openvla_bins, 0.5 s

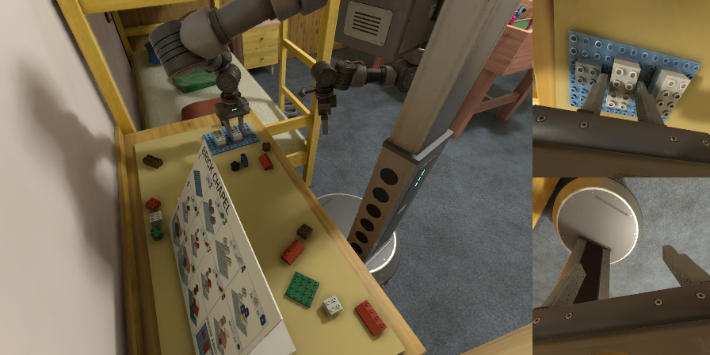R 242 -225 1107, 19 68 71, 14 -73 67, 110. L -118 -175 1022, 1 70 72, -90 32 -30, 38. Base. Camera 665, -1 -69 -72

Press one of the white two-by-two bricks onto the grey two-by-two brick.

128 128 128 128 128 128 255 118 117 89 128 129 129 96 128 128 128
